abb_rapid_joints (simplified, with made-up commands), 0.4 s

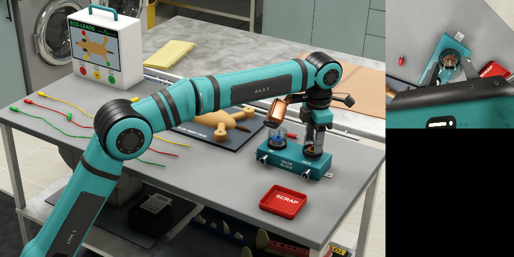R joints 27 27 62 0 90 -169, 827 -394 92, 0 0 -100, -62 -78 0, 54. Camera -486 -1064 988, 66 56 -51, 64 -77 -1
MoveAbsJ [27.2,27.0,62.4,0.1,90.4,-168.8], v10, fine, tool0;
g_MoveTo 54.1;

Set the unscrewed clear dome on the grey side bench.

MoveAbsJ [27.1,25.0,60.8,0.1,93.8,-168.7], v150, fine, tool0;
g_MoveTo 44.2;
